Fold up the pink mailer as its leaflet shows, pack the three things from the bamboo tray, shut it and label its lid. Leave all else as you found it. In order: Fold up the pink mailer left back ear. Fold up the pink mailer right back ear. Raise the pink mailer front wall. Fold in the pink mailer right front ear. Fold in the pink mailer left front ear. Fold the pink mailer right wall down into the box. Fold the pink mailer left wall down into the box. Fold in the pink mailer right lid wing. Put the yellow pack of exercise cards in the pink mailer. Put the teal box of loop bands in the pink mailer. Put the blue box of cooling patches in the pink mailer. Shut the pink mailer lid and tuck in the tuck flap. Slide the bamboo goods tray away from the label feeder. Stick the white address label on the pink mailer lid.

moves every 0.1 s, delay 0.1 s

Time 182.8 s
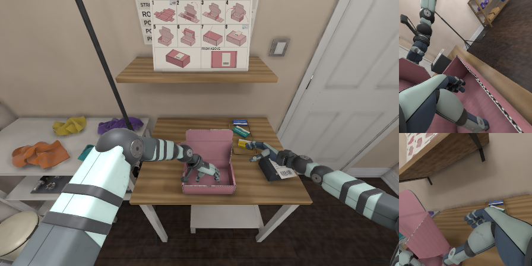C542 R560631362406534504504500600075t513494604i518581605m504581605r489581602e617588270 L509654344500600500400500497079t515508603i517411604m504421607r489410602e457558303 E500542

R506501513497504482500t500503500e496487510 L493458498m499490498
R494501520495505474500e490482519 L480467499496497499500
R491503521494506472500t500502500 L464479499491492498500
R492503521495506472500 L453488499488490498500m500499500
R492504520495506471500 L449493498488490498500
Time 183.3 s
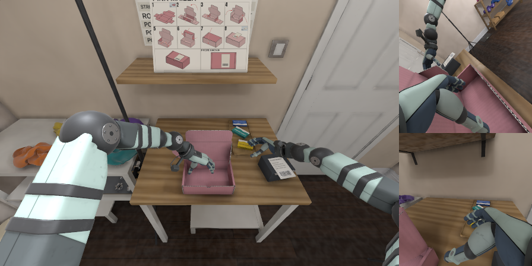C542 R561635372428569507514504599072t513497604i518581605m504581605r489581602e612580278 L497641343502599490401501488081t513511603i517411604m503411605r489410602e446547300 E500542

R493503520495506471500 L449495498488490498500e459505497
R493503520495506472500 L449496497488489498500
R493503520495505472500 L449496497488490498500
R492503520495505472500 L449495498489490498500
R492505521494506472500 L463497498492493498500
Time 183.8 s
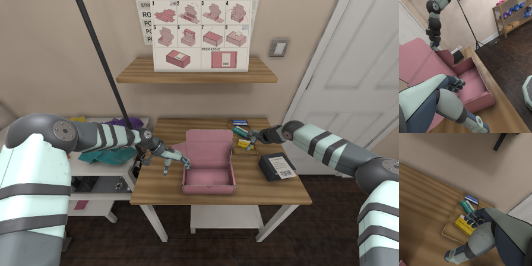C542 R560636382467594505524503597071t513497604i518581605m504581605r489581602e598571291 L473638342509596472404500471081t513511603i517411604m503411605r489410602e430548298 E500542

R492506521495506472500 L483499498496497499500
R494503514497504480500
R497501505499502491500
hold
hold
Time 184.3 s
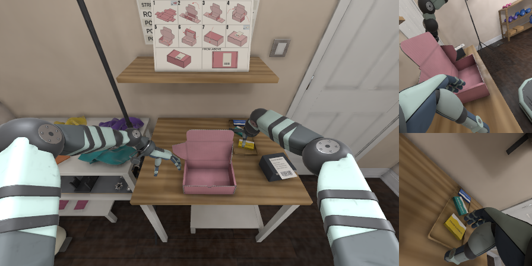C542 R558638389500600500532500595071t513497604i518581605m504581605r489581602e573568303 L467637341511594467406500467081t513511603i517411604m503411605r489410602e424549296 E500542

hold
hold
R499500498
R500500496
L500499498
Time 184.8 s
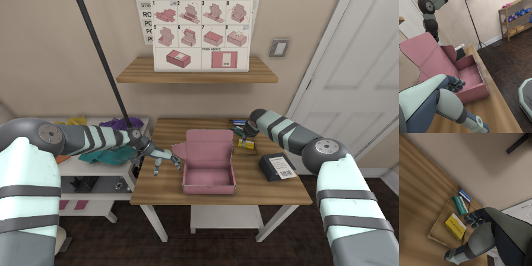C542 R558638389500600500532500595071t513497604i518581605m504581605r489581602e573568303 L467637342511594467406500467081t513511603i517411604m503411605r489410602e424549296 E500542

hold
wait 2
L499500499
L499500497 B502499500
R500500498 L498499494 B504497500
L497499493 B507496500
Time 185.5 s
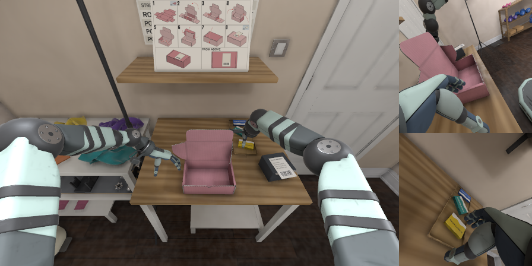C542 R558638389500600500532500595071t513497604i518581605m504581605r489581602e574568304 L466637341511594467406500467081t513511603i517411604m503411605r489410602e424549297 E500542

L496500491 B509495500
L495500489 B510495500
L494499488 B511494500
L493499486 B512493500
R500498498 L493499485 B514492500
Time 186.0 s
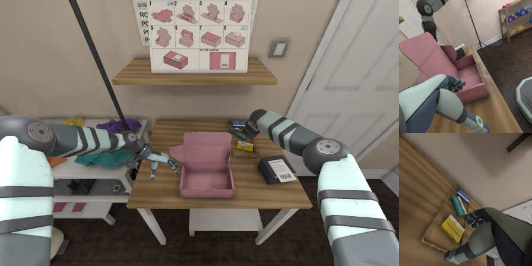C542 R558639388500600500532500595071t513497604i518581605m504581605r489581602e573568303 L464637337511594467406500467081t513511603i517411604m503411605r489410602e422546294 E500542

L493500485 B514492500
L493499486 B514493500
L492499485 B514493500
L493499485 B514493500
L493500486 B513493501
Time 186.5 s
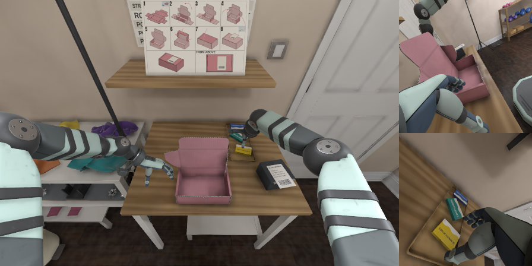C542 R558639388500600500532500595071t513497604i518581605m504581605r489581602e574568304 L460637329511594468406500467081t513511603i517411604m503411605r489410602e420541291 E500542

L494499487 B512493501
L495499488 B510494500
L496499490 B508495500
L496499492 B507496500
L497499494 B505497500
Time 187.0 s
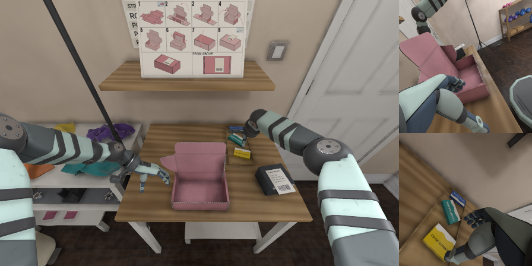C542 R558639388500600500532500595071t513497604i518581605m504581605r489581602e573568303 L457637324511594468406500467081t513511603i517411604m503411605r489410602e418539288 E500542

L499500497
hold
hold
L500499498
hold
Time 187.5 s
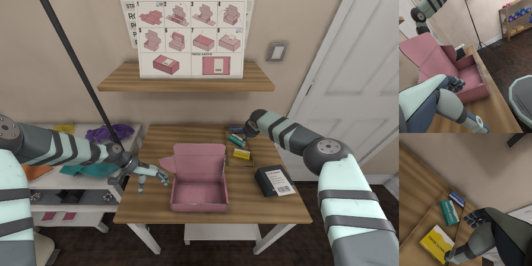C542 R558638388500600500532500595071t513497604i518581605m504581605r489581602e573568303 L456637323511594468406500467081t513511603i517411604m503411605r489410602e418539288 E500542

hold
hold
hold
R502514498t500501500
R503528499
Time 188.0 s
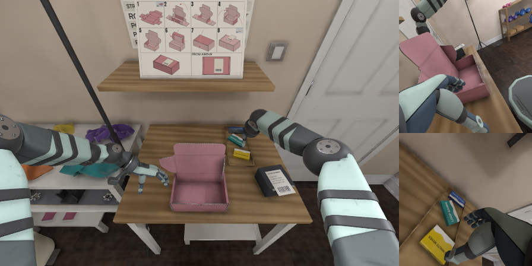C542 R558639389500600500531500595071t513497604i518581605m504581605r489581602e573569304 L456637323511594467406500467081t513511603i517411604m503411605r489410602e418539288 E500542

R503537499
R501536499500500500500
R501533498
R500529498
R500524498
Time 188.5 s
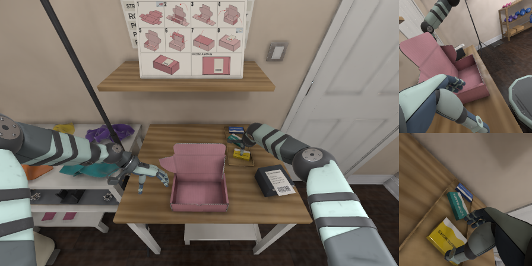C542 R559657389500600500532500595070t513498604i518581605m504581605r489581602e570580305 L456637322511594467406500467081t513511603i517411604m503411605r489410602e418539288 E500542

R500520498
R501511499
hold
R500499498
hold
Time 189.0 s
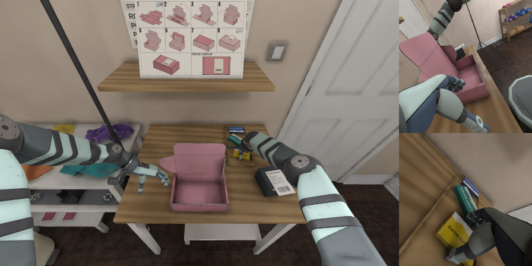C542 R559664389500600500532500595070t513498604i518581605m504581605r489581602e568584305 L456637322511594468406500467081t513511603i517411604m503411605r489410602e418539288 E500542

hold
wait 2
R501498498
hold
R502498498
hold
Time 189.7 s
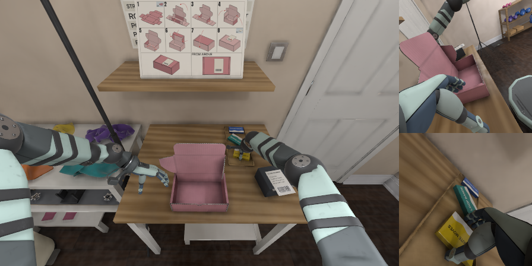C542 R559664389500600500532500595070t513498604i518581605m504581605r489581602e569584305 L456637323511594467406500467081t513511603i517411604m503411605r489410602e418539288 E500542

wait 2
Rt500505500i500496500m500496500r500496500
Rt500508500i500493500m500493500r500493500
Rt500511500i500490500m500490500r500490500
Rt500511500i500489500m500489500r500489500
Rt500505500i500495500m500495500r500495500
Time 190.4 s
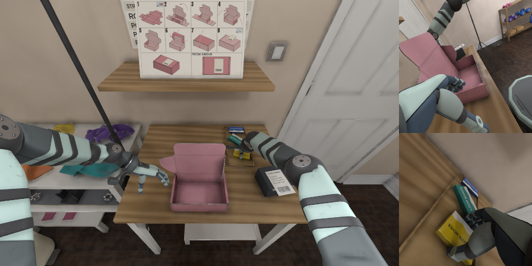C542 R559664389500600500532500595055t513505604i518573605m504573605r489573602e569584305 L456637323511594467406500467081t513511603i517411604m503411605r489410602e418539288 E500542

Rt500508500i500498500m499500500r500499500
Rt501522498i500492500m500498499r500499500
Rt501533494i500485499m500494499r500497500
R500489498t501534493i500483498m501491498
R500473498i500480498m500489499r501495500
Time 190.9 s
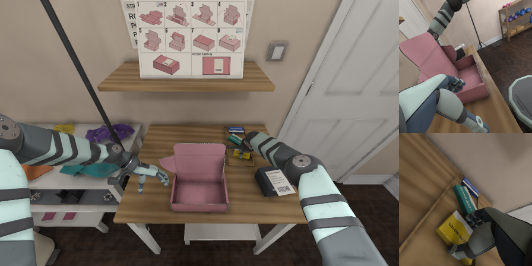C542 R559664389500600500532500595052t513508604i518573605m503573605r489573602e569583305 L456637323511594468406500467081t513511603i517411604m503411605r489410602e418539288 E500542

R499460493
R497457483e522471493
R494460470t501533492
R492465460
R491471452498499500500
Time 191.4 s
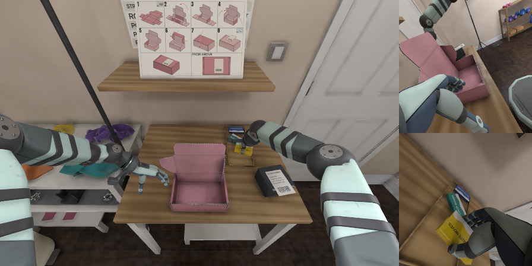C542 R557645380500600501532499595052t513508605i518572605m503572605r490572602e582568300 L456637322511594467406500467081t513511603i517411604m503411605r489410602e418539288 E500542

R493478447496498501500
R495486445493496501500
R498494443490494501500e523494485
R499498443488493501500
R499500442488493501500
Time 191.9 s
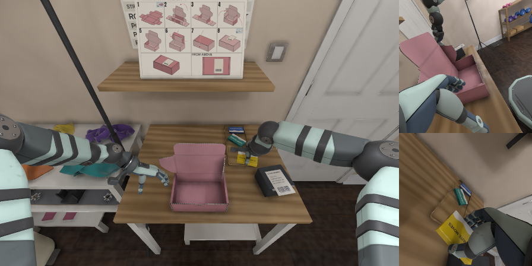C542 R555637356499600493526507596052t513508605i518572606m503572605r490572602e593561294 L456637323511594467406500467081t513511603i517411604m503411605r489410602e418539289 E500542

R499500443488494501500e515488485
R499500443488494501500e512483485
R494501444489493502500e507482487
R484501447490492502500e500488495
R470502458493493501500e487493508
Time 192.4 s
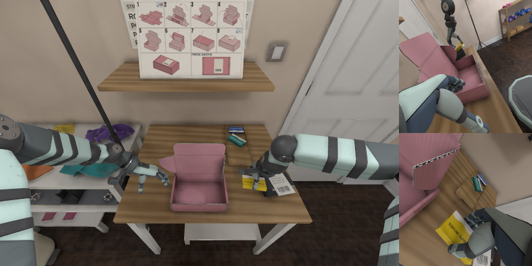C542 R554637327499597474514526596052t513508605i518572606m503572605r490572602e601554285 L456637323511594467406500467081t513511603i517411604m503411605r489410602e418539289 E500542

R455502475498494501500e470494521
R445502487502495501500e457494528
R442501494503496502500
R444502499505496502500e445490522
R450502508509497501500e444490517
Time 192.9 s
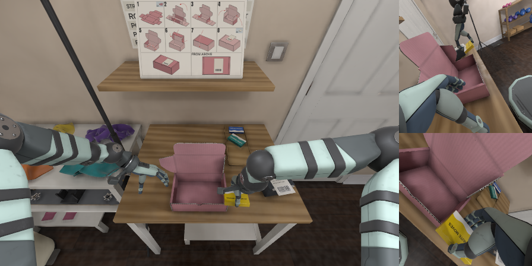C542 R532637314500596471504529596052t513508605i518572606m503572605r490572602e585550295 L456637323511594467406500467081t513511603i517411604m503411605r489410602e418539288 E500542

R456502517512498501500e448496513
R462503525513500501500e455503510
R467507528514500500500e460510509
R471513526513500500500
R480524519510500500500
